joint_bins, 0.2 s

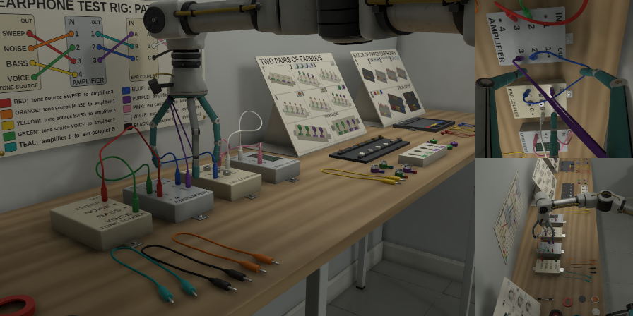R joints 101 33 -99 46 98 -87 46, 767 -404 57, -1 1 -100, 83 -56 -1, 130, tips 0 -70 200, 60 35 200, -64 37 199. Torso joints 257. Base. Camera 67 282 318, 62 -75 -25, -77 -64 0

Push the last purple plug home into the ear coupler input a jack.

127 127 128 126 128 129 127 255 128 119 128 138 134 127 120 133 125 128 128 128 128
